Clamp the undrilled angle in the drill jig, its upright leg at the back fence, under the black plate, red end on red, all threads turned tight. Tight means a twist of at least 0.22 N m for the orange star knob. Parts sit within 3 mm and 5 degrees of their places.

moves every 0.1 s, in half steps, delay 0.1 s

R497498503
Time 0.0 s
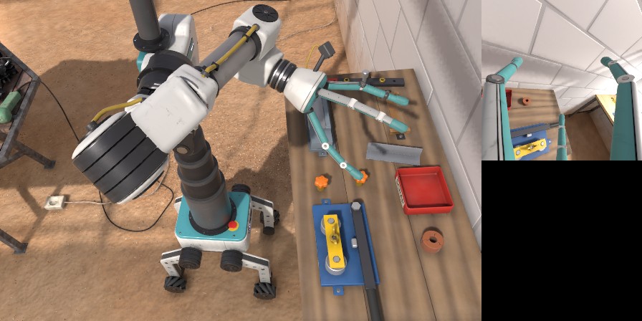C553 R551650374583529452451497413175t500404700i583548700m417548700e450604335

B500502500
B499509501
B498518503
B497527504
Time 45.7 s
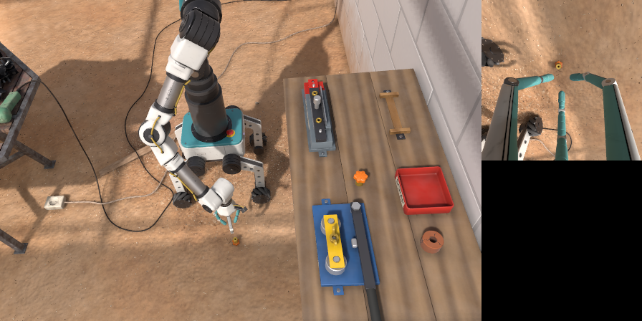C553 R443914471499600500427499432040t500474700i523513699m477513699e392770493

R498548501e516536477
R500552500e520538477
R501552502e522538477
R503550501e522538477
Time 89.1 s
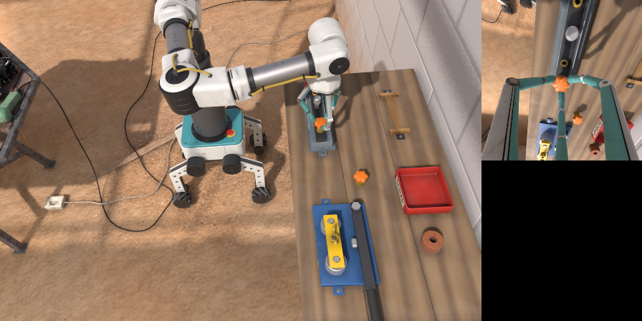C553 R534730455500600500595500470028t500479698i515510698m480511698e447667433

R498500496t499530489m540471477
R498498496t499530489
R498496495t499530489
R497496499t499530489m540471477
R498498501t499530489m541471476
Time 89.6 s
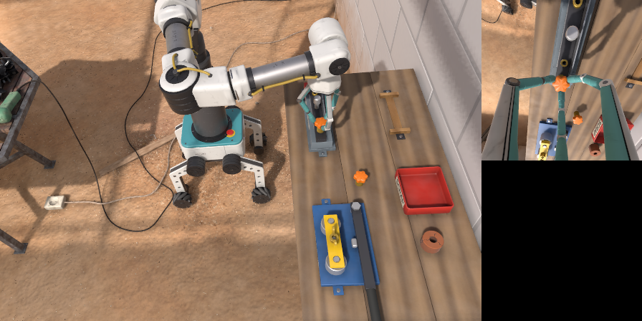C553 R534729455500600501595500470028t500479698i516510698m481511698e447667433

R498500501t499530489
R498502501t499530489m540471477
Rt499530489i468484485
R498504501t499530489
R497502499t499530489
R495500498t499530489
R496498500t498530489i469484486
R496500502t498530489
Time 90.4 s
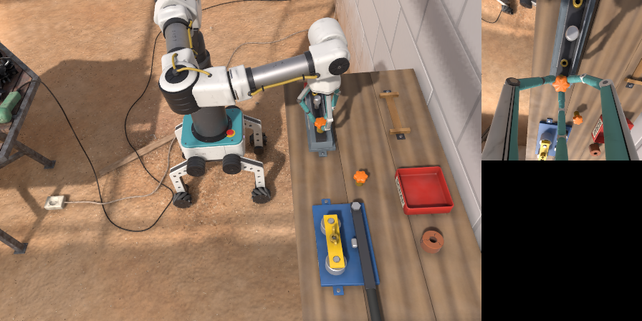C553 R533729455500600501595500470028t500479698i516510698m481511698e447666433

Rt498530489
Rt498530489
R496502502t498530489
Rt498530489
R495498502t498530489
Rt498530489
R496500502t498530489
R497502503t498530489
Rt498530489
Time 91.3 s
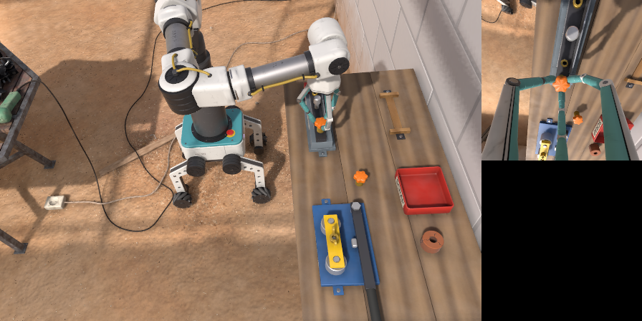C553 R533730455500600500595500470028t500480698i516510698m481511698e447666433

Rt498530489i470484486
R495500504t498530489
R493498503t498530488
Rt498530488m541471477
R494496505t498530489
R498496505t498530489i470483486
R498498505t498529489
